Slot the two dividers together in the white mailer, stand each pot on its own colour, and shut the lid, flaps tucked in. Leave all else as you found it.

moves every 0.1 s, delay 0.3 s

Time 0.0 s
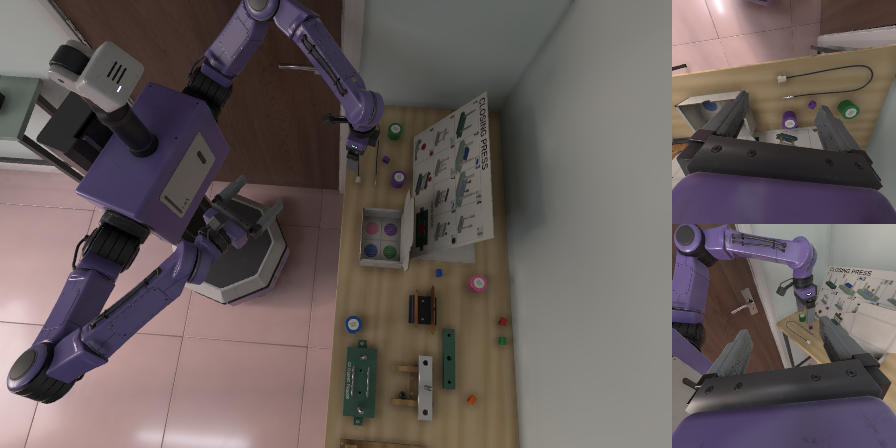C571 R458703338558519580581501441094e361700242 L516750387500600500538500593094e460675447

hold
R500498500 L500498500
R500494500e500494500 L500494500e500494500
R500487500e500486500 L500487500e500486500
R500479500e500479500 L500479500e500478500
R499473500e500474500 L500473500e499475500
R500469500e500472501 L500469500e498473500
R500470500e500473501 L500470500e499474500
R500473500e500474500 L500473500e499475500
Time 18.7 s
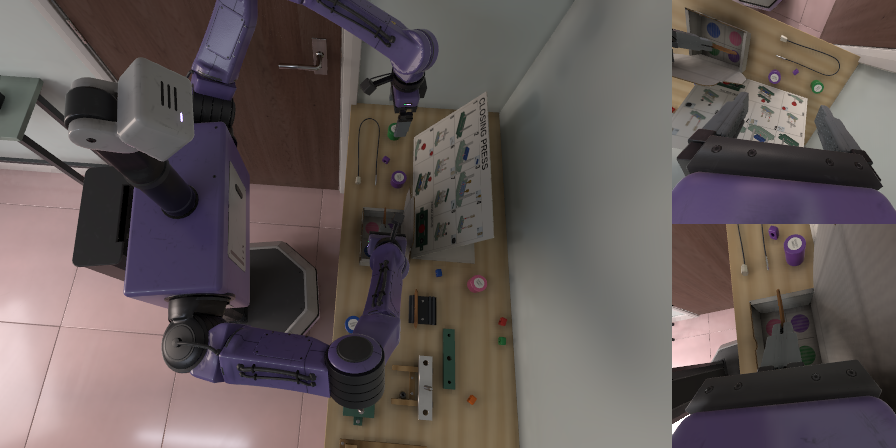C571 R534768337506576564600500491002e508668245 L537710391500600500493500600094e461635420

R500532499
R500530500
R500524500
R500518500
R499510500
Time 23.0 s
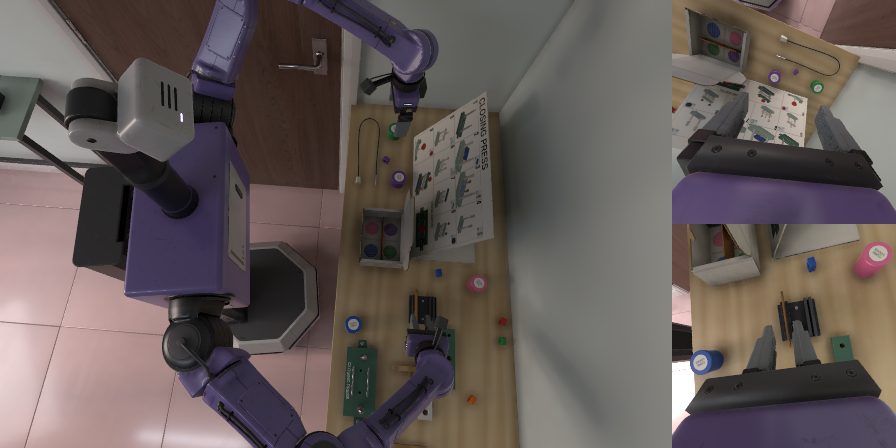C571 R556771275504578563600500493026e492682207 L537710391500600500493500600094e461635420

R502530509500500500497
R501529509
R500521508
R500511504
hold
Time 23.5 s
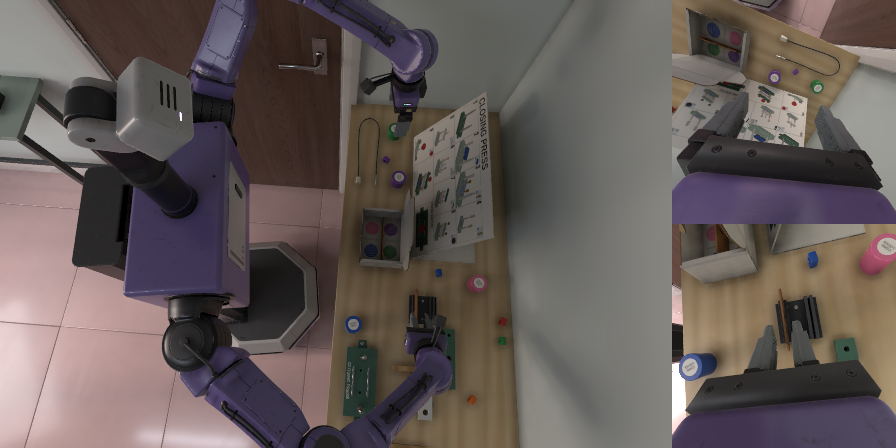C571 R556778276504578563600500493023e494687209 L537710391500600500493500600094e461635420

R500501500
hold
hold
R500500500500501500494
hold
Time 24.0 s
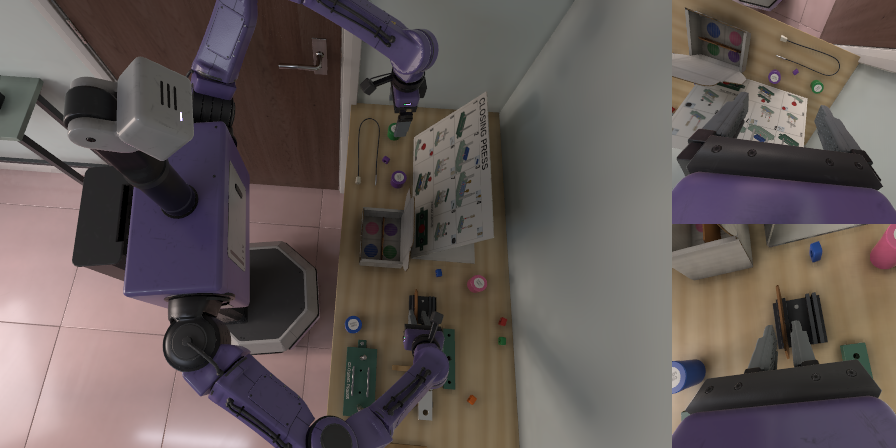C571 R557783278504578563600500493023e495690211 L537710391500600500493500600094e461635420

R499500500500500500494
hold
R500500500500500500497
hold
R500499500500500500497
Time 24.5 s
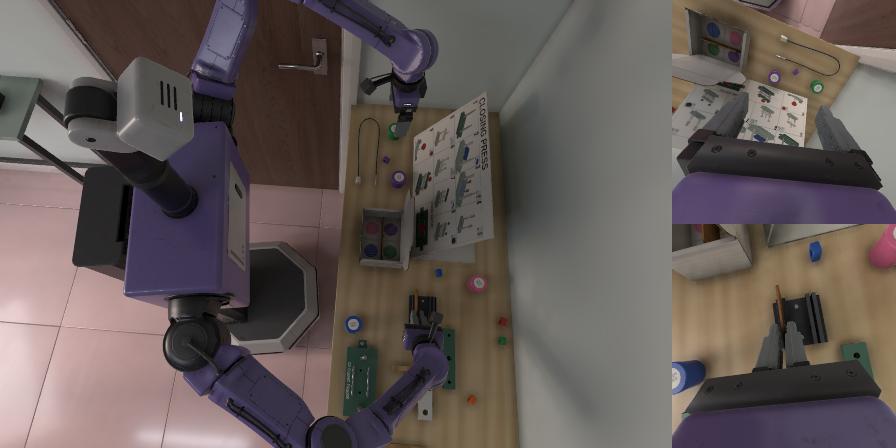C571 R556783278505578563600500493011e495690211 L537710391500600500493500600094e461635420

hold
hold
R500500500
R500497500 L500503500500499500494
R500491500 L501508499499498500500
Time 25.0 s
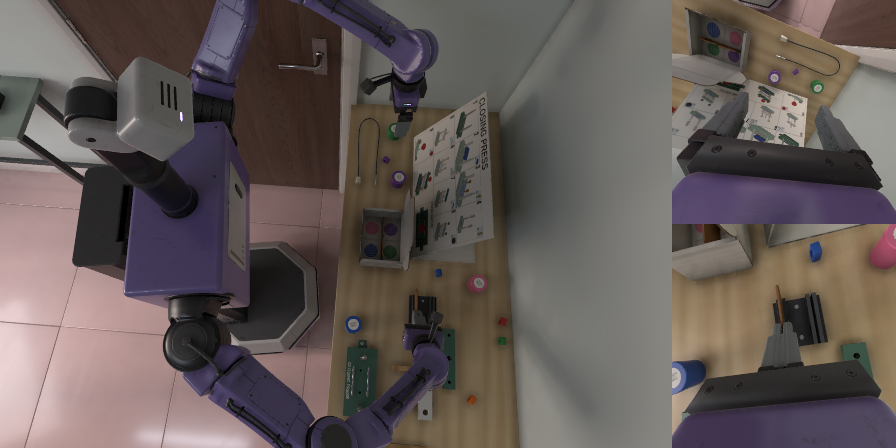C571 R556783278505578563600500492002e495690211 L537710391500600500493500600094e461635420

R499483500500501500500 L501513498498495501494
R496474500500502500500 L502516498497491501500
R489472502500506500500 L502517498496486502494
R480475503500512500500 L501517497495482502500
R471482506500517500500 L501516497493480502496
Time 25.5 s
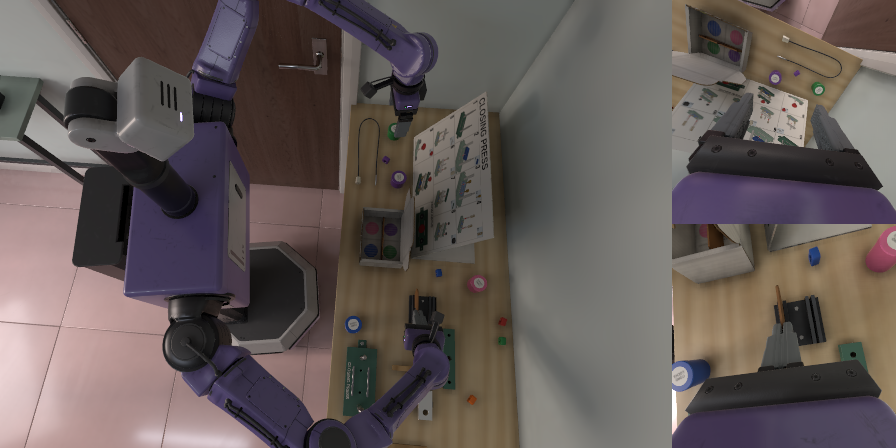C571 R556778278505578563600500491002e494686210 L538713390499600498487502599082e462635419

R466486508500520500500 L501514497493479502500e503507504
R463490512500522500500 L501514497492479503500
R463492516501522500500 L502514497492480503500
R465493520501523500500 L502514497492480503500
R469494521500523500500 L502514497492480503500
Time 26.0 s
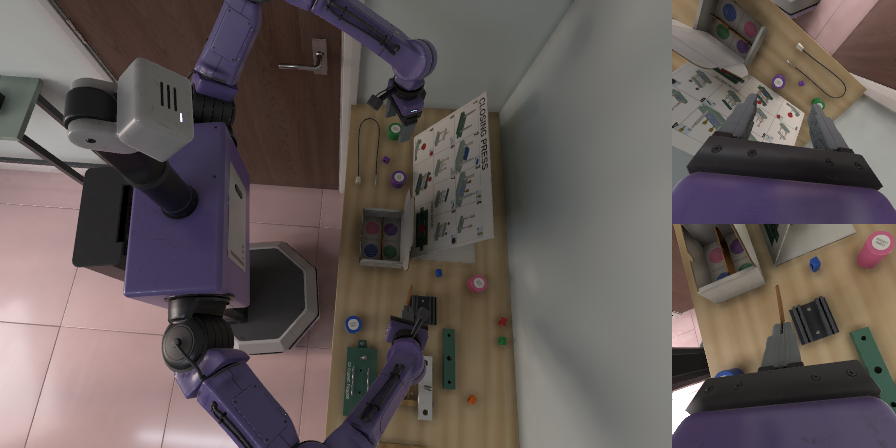C571 R544770281521578559594500467002e488671205 L538721389498599488458510590072e465638420

R473495523500523500500e523452571 L502514497491480503500
R477495526499523500500e520463575 L502514497491480502500
R482495530500523500500e516473576 L503513497491480502500
R486495533500524500500 L503513497491480502500
R490495535500523500500 L503513497491479502500
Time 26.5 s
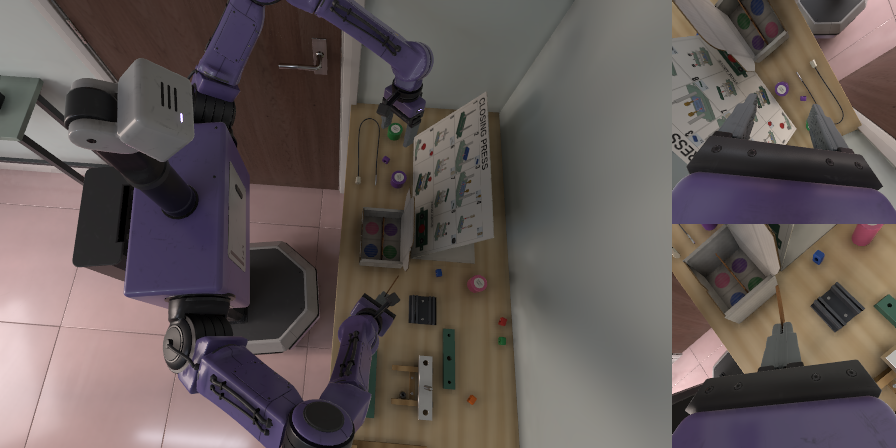C571 R530767291540577549577500436002e495650228 L539727387499597474432518571072e466640422

R492495537500523500500 L503514497491479501500
R495496539500523500500 L503513497491480501500
R497497540500523500500 L503513497491480501500
R499498541500523500500e489500561 L504513497491480500500e496508510
R500499542500523500500e492507549 L505513497492479500500e496507509
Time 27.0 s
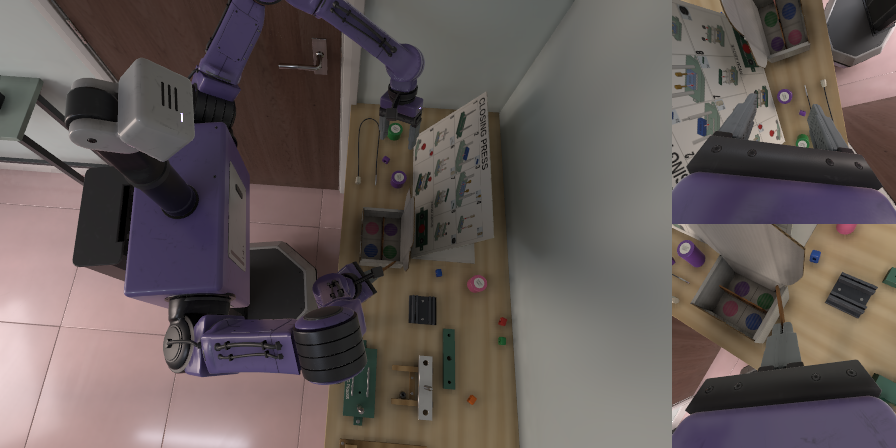C571 R526765305553578533553500415002e497644254 L541732386506593463414523546072e465643424

R502501542500523500500e500517535 L504513498493479499500
R504503540500523500500e510527520 L504513498493479499500
R507506536500522500500e513533516 L504513498494479499500
R510507531500520500500e513534514 L505513498494479500500
R510508525500516500500e510531512 L505514499495478500500
